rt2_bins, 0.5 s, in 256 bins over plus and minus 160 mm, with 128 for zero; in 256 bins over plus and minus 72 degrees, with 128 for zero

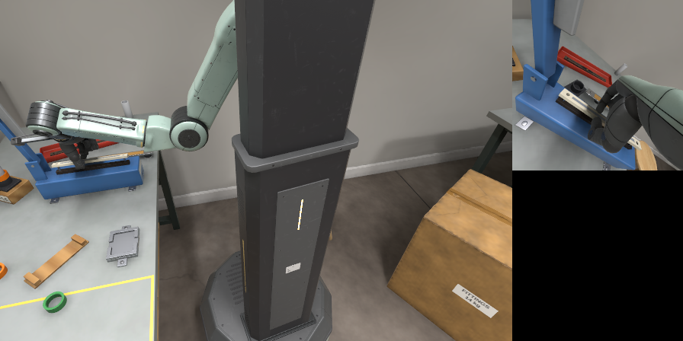R 305 520 898, 0 -4 -100, 99 -13 0, 4, tips 23 39 128, 25 70 131, 8 54 76, -13 52 67. Base. Camera -605 271 1508, 72 -27 -65, -35 -94 0

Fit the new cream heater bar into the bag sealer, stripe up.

0 128 128 125 128 128 128 255 128 128 128 128 128 128 128 128 128 128 128 128 128 128 128
